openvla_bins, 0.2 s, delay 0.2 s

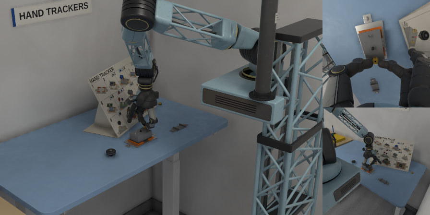R -71 80 2137, -2 92 40, -55 -34 76, 11, tips 0 -20 159, 30 95 176, 0 14 160, -30 108 170. Base. Camera 1791, 0 -93 -38

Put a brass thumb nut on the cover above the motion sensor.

128 129 128 128 128 128 0 128 128 128 128 128 128 128 128 128 128 128 128 128 128 128
